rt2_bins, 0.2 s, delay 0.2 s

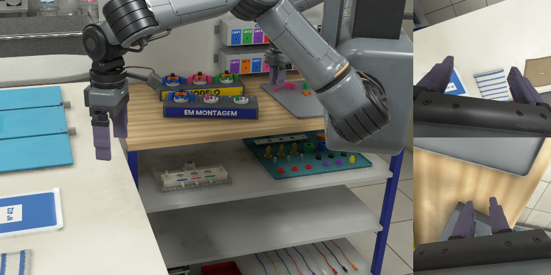R 236 -586 115, 0 0 -100, -78 63 0, 27. L 529 414 306, 0 0 -100, 0 100 0, 94. Base. Camera 190 1344 770, 14 -90 -42, -99 -17 2

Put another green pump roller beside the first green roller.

0 93 114 123 128 128 142 182 128 128 128 128 128 128 0 128 128 128
